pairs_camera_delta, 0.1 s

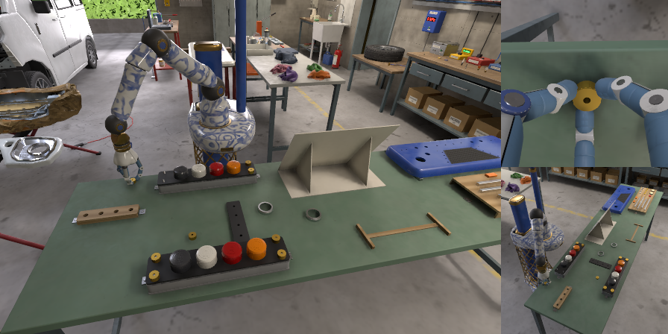R -497 52 1121, -3 82 57, 94 21 -26, 19, tips 0 -16 147, 17 10 147, -15 9 146. Base. Camera 700, 1 -82 -57

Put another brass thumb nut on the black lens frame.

grip=-16 thumb thumb_x=+0 thumb_y=+9 thumb_z=-4 index index_x=-12 index_y=-7 index_z=-6 middle middle_x=+10 middle_y=-6 middle_z=-5 | base forward=+0 left=+0 turn_left=+0.0
